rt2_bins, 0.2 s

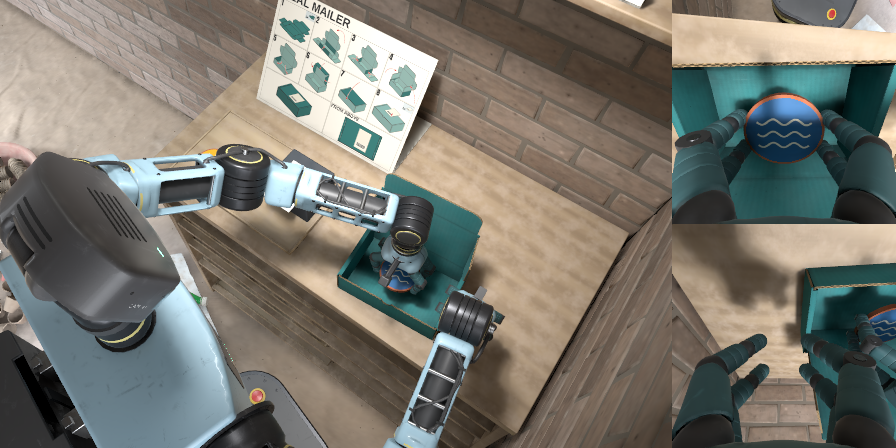R 530 -172 953, 41 13 -90, -31 95 0, 33, tips 19 -25 131, 19 25 131, -19 25 131, -19 -25 131. L 506 -10 885, 0 0 -100, -33 94 1, 71, tips 19 44 131, 19 -44 132, -19 -43 132, -19 43 132. Base. Camera 117 -311 1989, 28 38 -88, 79 -61 -1

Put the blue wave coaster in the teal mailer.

0 128 128 128 128 128 128 178 128 128 128 128 128 128 128 128 128 128 128 128 129 126 106 128 128 130 127 128 128 128 128 128 128 128 128 128 128 128 128 128 128 128
